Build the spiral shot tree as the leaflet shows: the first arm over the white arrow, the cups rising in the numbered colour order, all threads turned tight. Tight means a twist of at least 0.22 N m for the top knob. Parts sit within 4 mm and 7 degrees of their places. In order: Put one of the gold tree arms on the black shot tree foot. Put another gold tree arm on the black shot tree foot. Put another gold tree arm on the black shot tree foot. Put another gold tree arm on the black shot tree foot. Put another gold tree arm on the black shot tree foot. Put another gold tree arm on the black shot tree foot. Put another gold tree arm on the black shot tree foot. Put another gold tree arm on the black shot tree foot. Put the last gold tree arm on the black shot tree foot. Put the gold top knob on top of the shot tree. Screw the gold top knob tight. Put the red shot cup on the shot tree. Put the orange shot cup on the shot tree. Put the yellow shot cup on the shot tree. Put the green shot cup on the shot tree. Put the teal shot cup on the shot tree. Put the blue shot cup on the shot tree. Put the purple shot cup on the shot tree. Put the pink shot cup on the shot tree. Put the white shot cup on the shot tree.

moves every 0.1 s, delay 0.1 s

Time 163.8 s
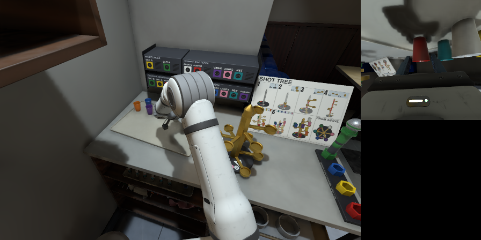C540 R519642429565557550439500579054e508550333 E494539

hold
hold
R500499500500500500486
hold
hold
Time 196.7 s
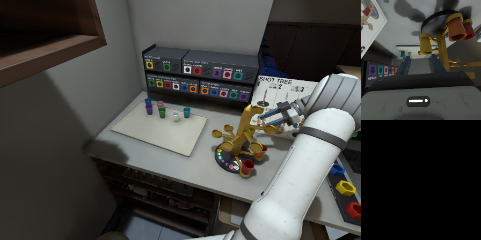C540 R597612390429568519475501403055e579540313 E494539

R506455525491530479500
R493460523489527481500
R478469521489522485500
R465479520490518488500
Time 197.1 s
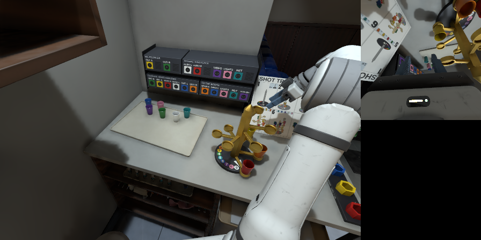C540 R598594400462587530439501421055e565532308 E494539

R452488518491513490500
R443494517492510492500
R439500515493506494500
R438504514494504495500
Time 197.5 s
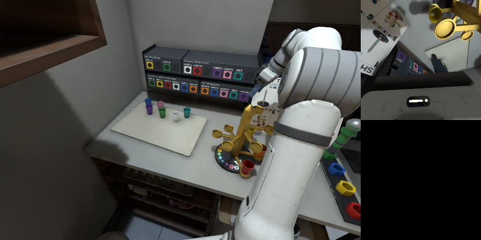C540 R577589407479595525426501433055e553529308 E494539

R438507514496503496500
R438509514497502497500
R439510514497502498500
R439512517497502499500
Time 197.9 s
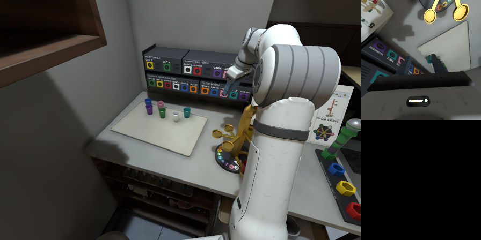C540 R555592412485597520423501436055e546529310 E494539

R440514520497503499500
R441517522498504499500
R443518524499506499500
R444520526499508500500
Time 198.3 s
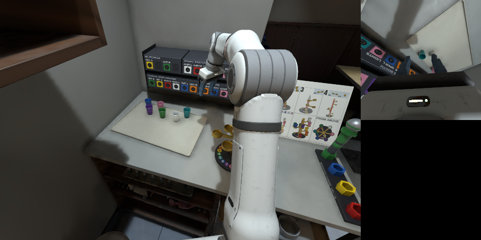C540 R526599421489598516420501440055e534535321 E494539

R445522527500510500500
R445524527500511500500
R445525525501511501500
R446527524501510501500
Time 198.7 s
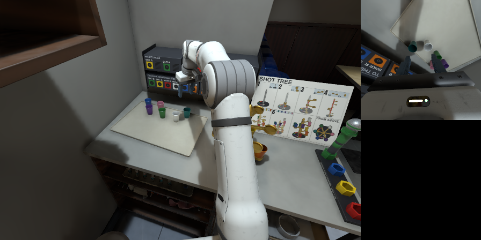C540 R503608432492598517412501452055e523545333 E494539

R448530522501510501500
R450533521501510501500
R459537517501508501500
R469537513501505500500
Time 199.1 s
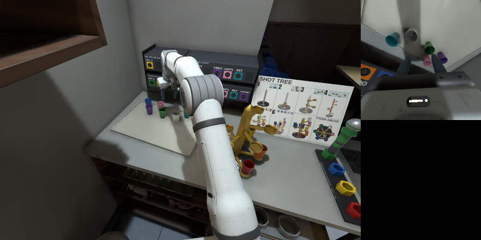C540 R484619441493598519407500464055e515556341 E494539

R483530507501503500500
R492520503
R498509501
hold
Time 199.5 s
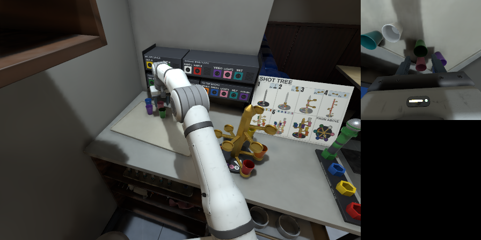C540 R475632444494598520405500469055e509565346 E494539

hold
hold
hold
R501506501
R501513501
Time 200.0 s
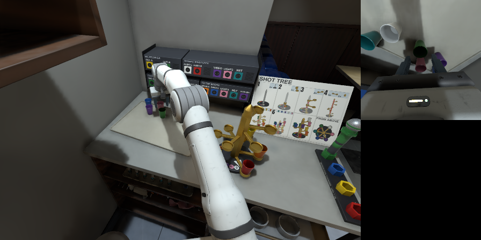C540 R475633445494598520405500469055e509565346 E494539

R501520501
R500522501
R500519501
R500513500
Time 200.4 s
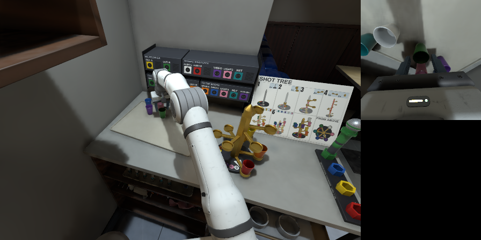C540 R475641445494598520405500469055e509567347 E494539

R500505499
hold
hold
R500499500500500500485
hold
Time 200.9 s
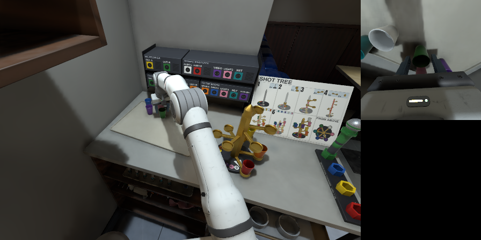C540 R475643445494598520405500469055e509567348 E494539

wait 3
R500500500500500500497
hold
hold
R500494500
R500485500
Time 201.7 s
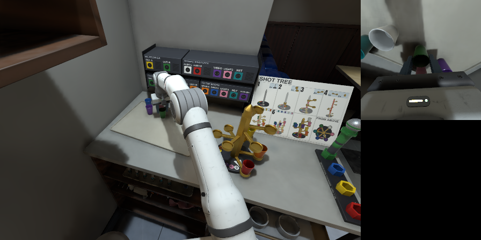C540 R475643445494598520405500469042e509568348 E494539

R502471499501501500500
R506461497501503500500
R515458492500507500500
R525461487500512500500
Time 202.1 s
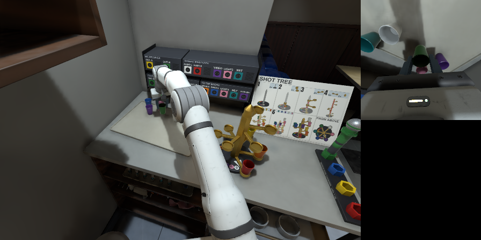C540 R477630444494598521404500472042e511561344 E494539

R539466481500519500500
R550469476500524500500
R555473472499526500500
R557477470499526500500
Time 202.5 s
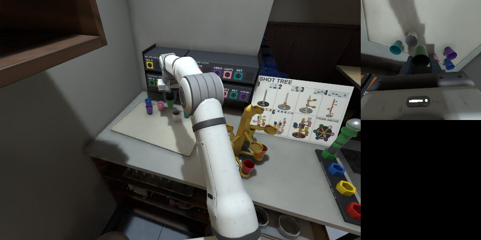C540 R494617436500598522400500500042e519546333 E494539

R557480469500526500500
R558481469500525499500
R558482468499525499500
R558485467499525500500
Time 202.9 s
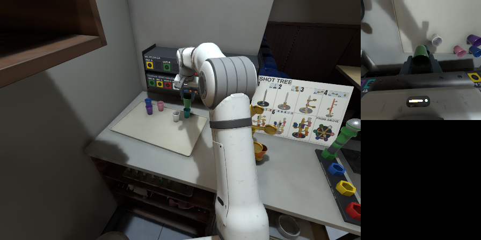C540 R518608423507598521407500536042e529534320 E494539

R558488465500526500500
R557491464500527500500
R556496462499528499500
R554501462499528499500
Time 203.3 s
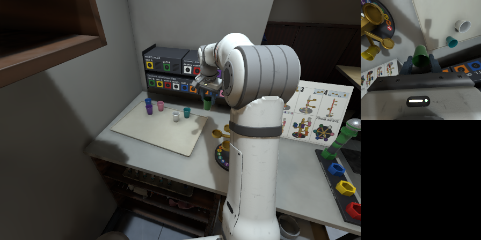C540 R539604411513598517424499564042e535528310 E494539

R545509464499524500500
R534515469500518500500
R520517479500510500500
R509513487499504499500
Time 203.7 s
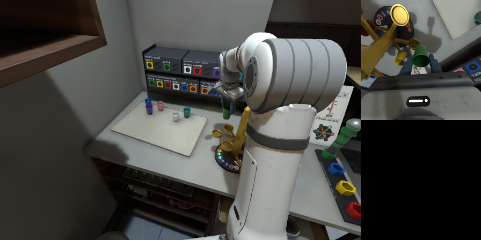C540 R559609395518598511451499587042e540524300 E494539

R503508494
hold
R500500500500500500500
hold
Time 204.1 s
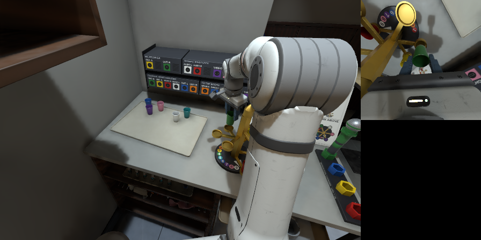C540 R560611392519598510453500588042e540524300 E494539

hold
R501502500
R501506500
R501511501500500501500
R501514501
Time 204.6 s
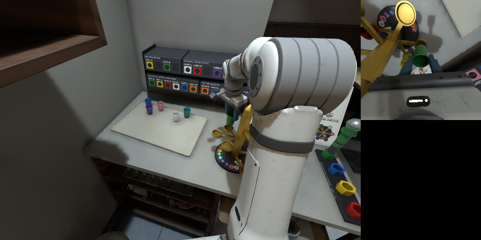C540 R561613393519598510453500588042e541524301 E494539

R501515500
R500514499
R500510500
R500506500
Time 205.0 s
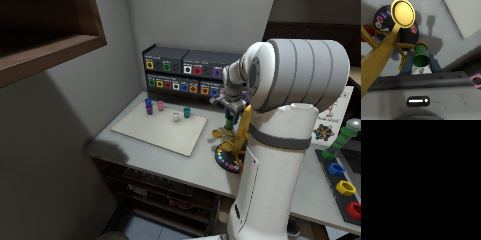C540 R561618393518598510453499588042e541525303 E494539

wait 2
R500500500
hold
R500500500500500500509
hold
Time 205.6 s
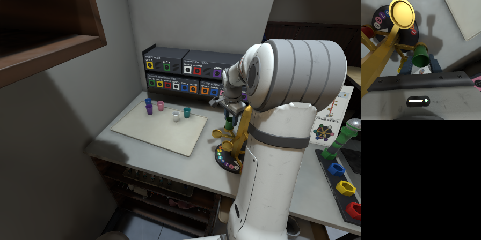C540 R561620393518598510453499588042e541525303 E494539

hold
hold
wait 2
R500494500
R499488500
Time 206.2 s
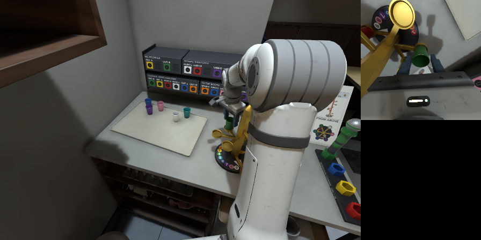C540 R561620393518598510453499588051e541525303 E494539

R498478501
R495472503500498500503
R490471509500495500500
R484477516500492500500
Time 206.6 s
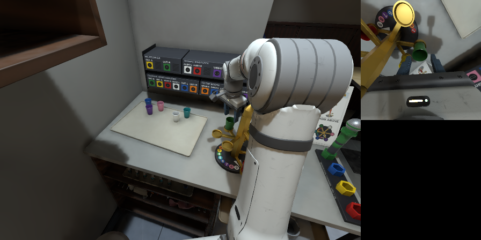C540 R559611394518598511451499587051e540524301 E494539

R475486528500486499500
R466493537501482499500
R460499544501479500500
R458505546500479500500
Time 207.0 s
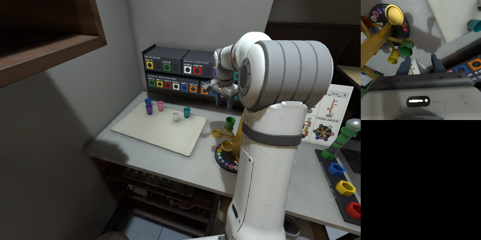C540 R548605406516598515434500575054e537528309 E494539

R458511547500479500500
R457515546501479500500
R459518545501479500500
R460522544501479500500
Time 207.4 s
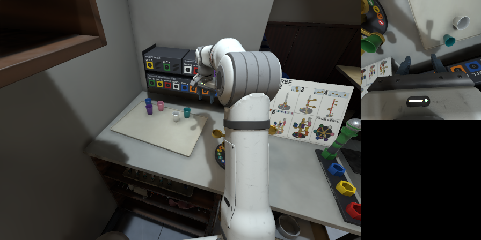C540 R530609425511598519415500552054e531538326 E494539

R463528541501480500500
R468531536500482501500
R477535527500486501500
R485537519500491501500
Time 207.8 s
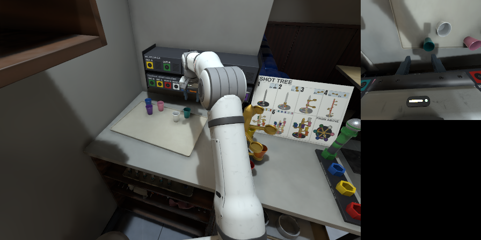C540 R516621441506598520404500527054e525552340 E494539

R493529509500495500500
R498519504
R500509501
hold
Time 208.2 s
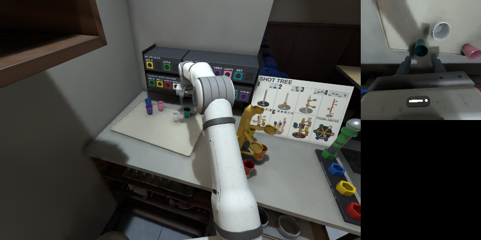C540 R513632445505598520402500521054e524557344 E494539

hold
hold
hold
R501506500
R501513501
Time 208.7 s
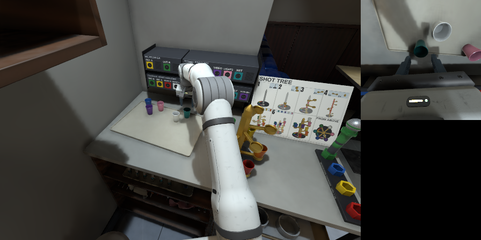C540 R513632445505598521402500521054e524556344 E494539

R500520502
R500523501
R500519500
R500512500
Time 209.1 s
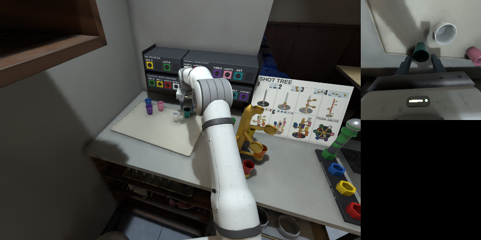C540 R513641446505598521402500521054e524559346 E494539

R500505500
R500502500
hold
R500500500500500500486
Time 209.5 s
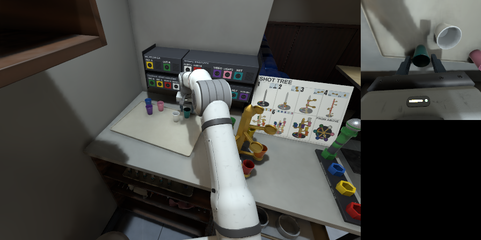C540 R513643446505598521402500521054e524560346 E494539

hold
hold
hold
hold
hold
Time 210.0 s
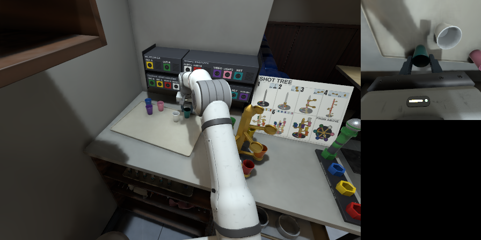C540 R513643446505598521402500521043e524560346 E494539

R500499499500500500496
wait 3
R500494500
R500486500
R501472498
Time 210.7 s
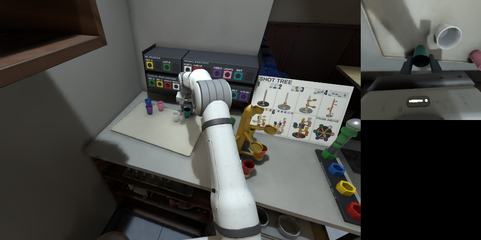C540 R513642446505598521402500521043e524559346 E494539

R502462494
R506456484500498500500
R509456473500497500500
R513459460500496500500
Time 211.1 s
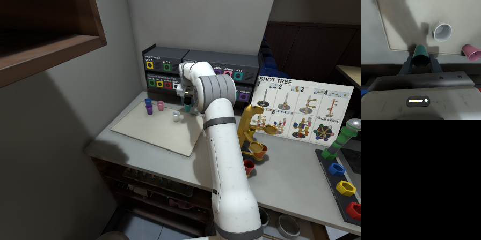C540 R514626441504598521402500519043e526549337 E494539

R516462452500495500500
R518466447500495500500
R518468446499495500500
R519470445499495500500
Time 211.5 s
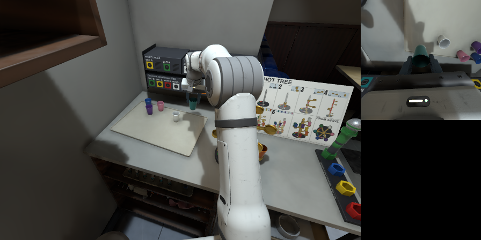C540 R520613424503597522401500513043e530535322 E494539

R520472444499496500500
R521475443499496500500
R521479443499496500500
R523487446
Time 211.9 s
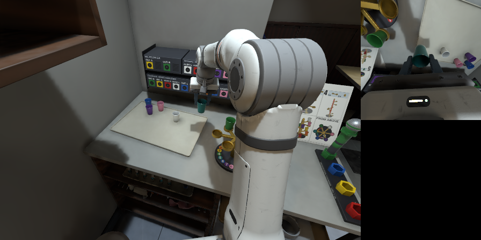C540 R530600398501598522400500506043e535522293 E494539

R525495450499498500500
R524506462
R521514473
R515517485
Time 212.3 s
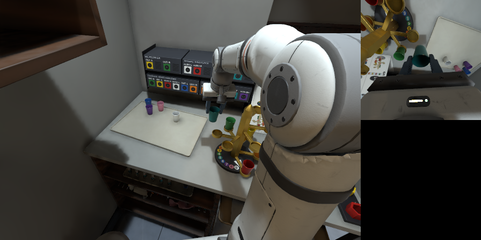C540 R539600380500598522400500503043e537519278 E494539

R510514493
R505509498
hold
hold
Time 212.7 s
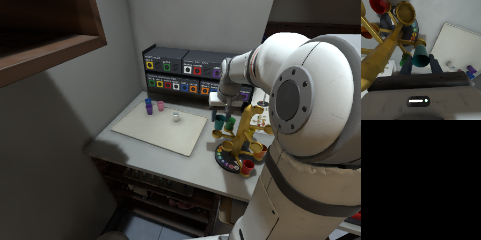C540 R543605377501598521400500504043e537518277 E494539

hold
R500503500
R500506501
R501511501
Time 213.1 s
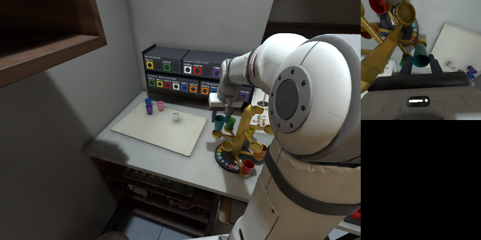C540 R543606377501598521400500504043e537518277 E494539

R501515501
R500516500
R500514500
R500510499
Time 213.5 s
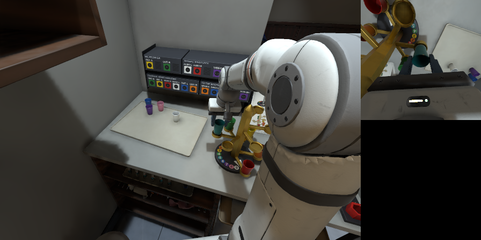C540 R543612377501598521400500504043e538519280 E494539

R500506500
R500503500
R500501500
hold
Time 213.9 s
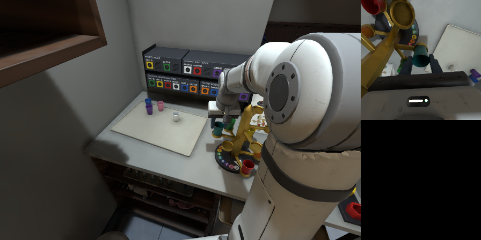C540 R543614377501598521400500503043e538519281 E494539

hold
R500500500500500500510
R500500500500500500509
hold
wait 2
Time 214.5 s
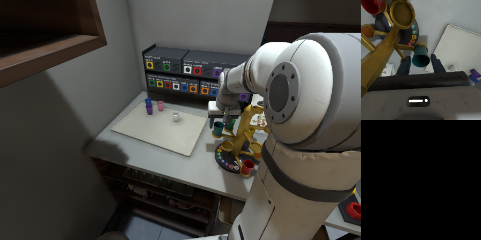C540 R543614377501598521400500503052e538519281 E494539

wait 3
R500494500
R500486500
R497477501
R493472504501500500503
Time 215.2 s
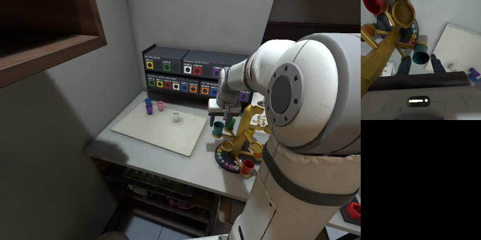C540 R543610377501598521400500504052e538519280 E494539

R484474512503501500500
R474480521505501500500
R462489532508502499500
R453496541510502499500
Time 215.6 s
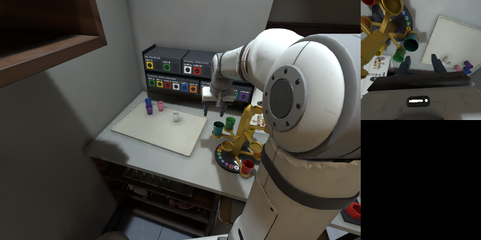C540 R532600385502596528400500505055e536519281 E494539

R448502545511501499500
R448506546511501500500
R448510545511501500500
R448513544511500500500
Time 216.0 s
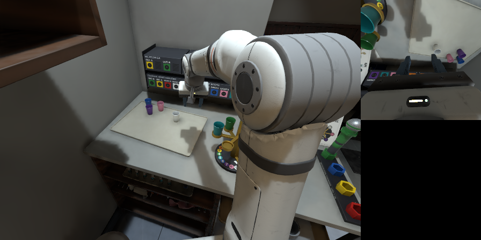C540 R511602404503591542400500507055e530522294 E494539

R448515544510499500500
R448517543510499500500
R448519543510498500500
R448519542510497499500
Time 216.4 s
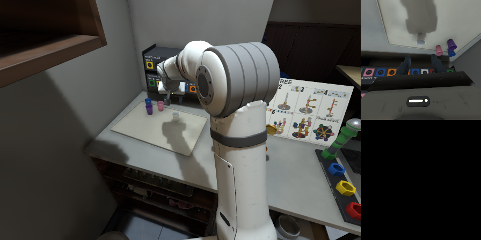C540 R492608419504585552400500507055e522527305 E494539

R449519543511497499500
R450519545512498500500
R453518548513499500500
R456517551514499500500
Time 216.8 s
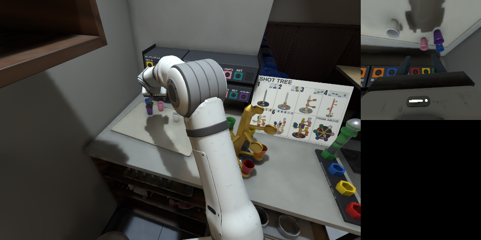C540 R469616440503575566400500504055e507542324 E494539

R459518553515499500500
R463521553514500500500
R471526549512501500500
R479529542510500500500
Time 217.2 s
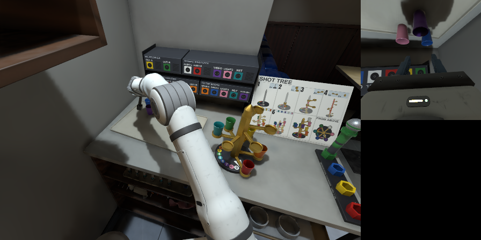C540 R453624461503562579400500504055e495562338 E494539

R489525529506500500500
R496518517503500500500
R500508508
hold
